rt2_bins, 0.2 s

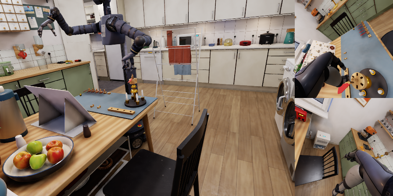R 607 -58 1314, 0 0 -100, 100 1 0, 96, tips 15 -12 123, 21 106 124, 4 106 125, -13 107 122, -28 104 102. L 176 643 1024, 2 3 -100, -76 65 1, 6, tips 15 -32 125, 16 -62 125, 7 -44 70, -10 -41 62, -22 -40 56. Base. Camera 681 1790 1270, -46 -82 -35, -86 51 -7

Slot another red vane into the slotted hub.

0 128 128 128 128 128 128 0 128 128 128 128 128 128 128 128 128 128 128 128 128 128 128 135 94 119 127 128 120 237 128 128 128 128 128 128 128 128 129 128 128 129 128 127 129 128 128 128
